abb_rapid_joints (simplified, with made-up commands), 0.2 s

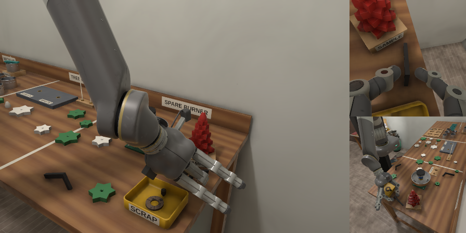R joints 25 28 -24 132 106 39 -65, 503 -326 844, 63 -15 -76, -15 -99 6, 24, tips 0 -24 176, 30 125 157, 0 23 178, -30 122 159. Torso joints 685. Camera 64 -576 1239, 74 52 -43, 59 -80 5
MoveAbsJ [25.4,27.6,-23.8,131.9,105.8,38.9,-65.2], v10, fine, tool0;
g_MoveTo 23.6;
Set_thumb [0.0,-24.4,175.8];
Set_index [30.3,124.8,156.9];
Set_middle [0.0,22.6,178.0];
Set_ring [-30.3,122.4,159.1];
Set_torso [684.9];

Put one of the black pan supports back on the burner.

MoveAbsJ [25.3,27.6,-23.8,132.2,106.4,39.1,-65.8], v10, fine, tool0;
g_MoveTo 24.1;
Set_thumb [0.0,-24.5,175.8];
Set_index [30.3,124.8,157.2];
Set_middle [0.0,22.9,178.1];
Set_ring [-30.3,125.6,155.9];
